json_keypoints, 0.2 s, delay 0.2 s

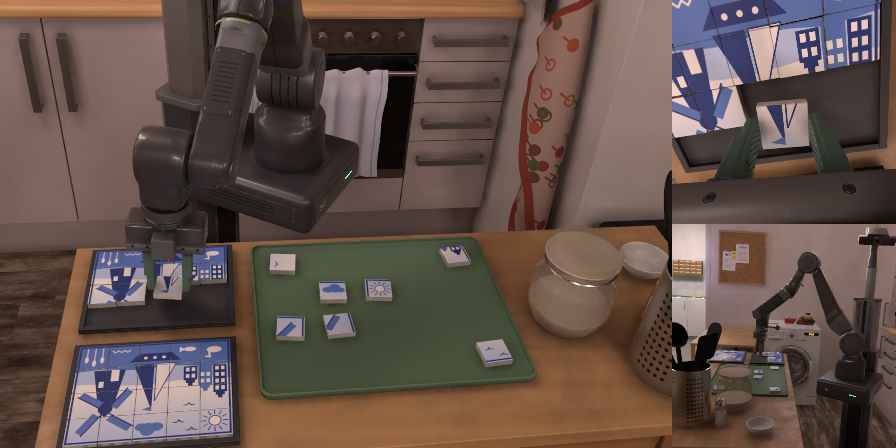R 108 -495 49, -4 -3 -100, 89 44 -5, 41. Base. Camera 659 -1194 825, -30 74 -60, 91 41 6
{"arm": {"points": [112.5, -492.0, 168.8, 80.5, -508.8, 50.3, 135.2, -481.6, 47.5]}, "base": [0.0, 0.0, 0.000]}

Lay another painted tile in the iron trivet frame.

{"arm": {"points": [97.4, -489.0, 161.3, 67.4, -507.6, 43.1, 115.6, -477.2, 39.9]}, "base": [-0.1, -0.1, 0.000]}
